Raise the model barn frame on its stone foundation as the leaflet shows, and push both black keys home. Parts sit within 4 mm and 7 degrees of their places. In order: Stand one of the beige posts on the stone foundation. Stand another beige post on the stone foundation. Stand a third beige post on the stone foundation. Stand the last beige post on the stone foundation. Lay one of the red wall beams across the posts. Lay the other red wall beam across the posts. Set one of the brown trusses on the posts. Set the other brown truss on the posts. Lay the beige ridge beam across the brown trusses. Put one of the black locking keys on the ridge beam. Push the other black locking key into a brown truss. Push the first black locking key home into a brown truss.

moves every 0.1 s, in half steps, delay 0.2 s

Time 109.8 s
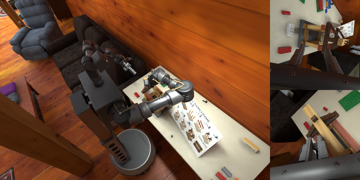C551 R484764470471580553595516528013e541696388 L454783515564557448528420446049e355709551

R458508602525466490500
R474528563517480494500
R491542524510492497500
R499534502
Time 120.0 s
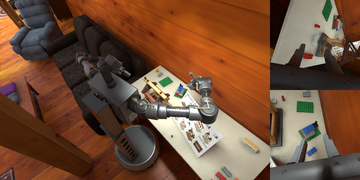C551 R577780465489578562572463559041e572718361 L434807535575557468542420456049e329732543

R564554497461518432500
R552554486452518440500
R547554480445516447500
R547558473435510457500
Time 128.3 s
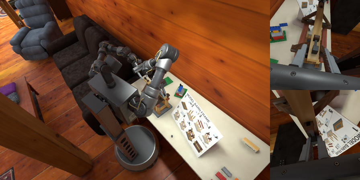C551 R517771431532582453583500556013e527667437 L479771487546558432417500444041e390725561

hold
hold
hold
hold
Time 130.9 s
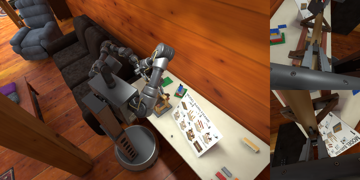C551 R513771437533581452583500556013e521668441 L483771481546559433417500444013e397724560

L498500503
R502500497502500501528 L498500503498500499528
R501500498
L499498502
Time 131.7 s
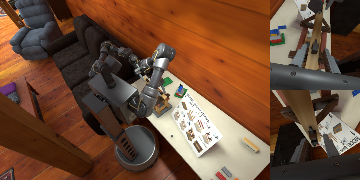C551 R513771437532583453583500556041e522668440 L482770481546557432417501444041e396725560

R496480505 L495486506
R493458510 L491468513
R488432516 L485446521
R484414518e460436463 L479430525
R483400523e446426455 L480418527
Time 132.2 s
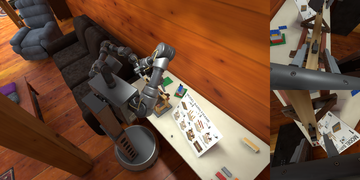C551 R512766438532583453583500556041e520662436 L481766483546557432417500444041e392722561

R483400520e427422451 L479418525
R488414516e430438456 L485430521
R492434511e446458468 L488446516
R495464506 L496470509
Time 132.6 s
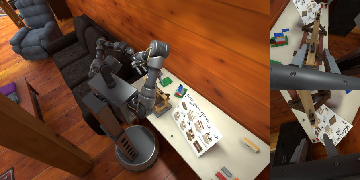C551 R509746443532583454583500556041e507648427 L477750489546557432417501444041e385712560

hold
hold
hold
hold
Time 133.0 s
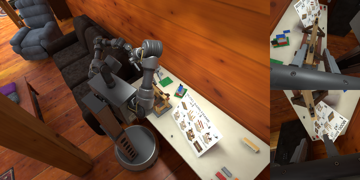C551 R508740444532583453583500556041e504645425 L476745490546557432417500444041e384710560

hold
hold
R501500498
hold
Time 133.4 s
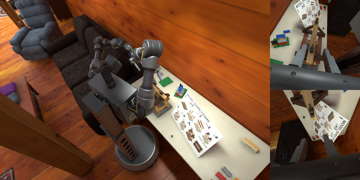C551 R508740444532583453583500556041e504645425 L476745490546557432417501444041e384710560

hold
hold
hold
hold
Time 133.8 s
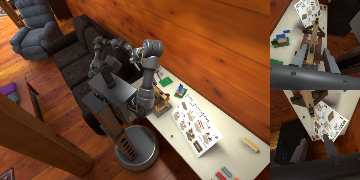C551 R508740444532583453583500556041e504645425 L476745490546557432417500444041e384710560

hold
hold
hold
hold
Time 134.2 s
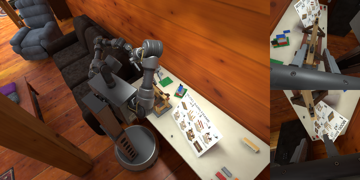C551 R508740444532583453583500556041e504645425 L476745490546557432417500444041e384710560

hold
hold
hold
hold
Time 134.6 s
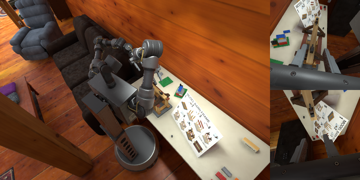C551 R508740444532583453583500556041e504645425 L476745490546557432417500444041e384710560

done
